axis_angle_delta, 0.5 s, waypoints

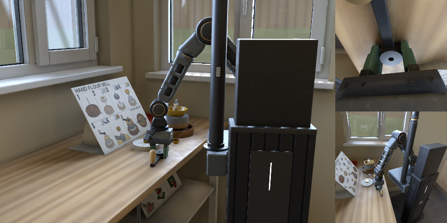R 32 383 795, -1 0 -100, 11 99 0, 38. Base. Camera -1286 193 1274, 97 12 -22, 12 -99 0

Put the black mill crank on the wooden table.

position: 0.0 0.0 -0.1; rotation: -0.61 -0.79 0.03 0.7; gripper: 5.1
